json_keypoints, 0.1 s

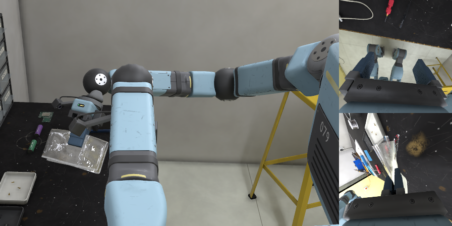R 666 -341 816, 24 70 -67, -21 -63 -75, 2. L 509 -45 967, 0 0 -100, 0 -100 0, 94. Camera 471 736 1540, -3 -86 -50, -100 1 5
{"right": {"points": [636.9, -425.3, 896.1, 668.6, -333.9, 824.2, 663.9, -347.8, 807.9]}, "left": {"points": [509.1, -44.4, 1087.2, 509.1, -101.5, 967.2, 509.1, 12.5, 967.1]}}

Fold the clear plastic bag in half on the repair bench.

{"right": {"points": [635.4, -429.0, 893.2, 666.8, -338.3, 820.5, 662.5, -351.0, 805.6]}, "left": {"points": [509.2, -44.6, 1087.0, 509.2, -101.6, 967.1, 509.2, 12.4, 967.0]}}
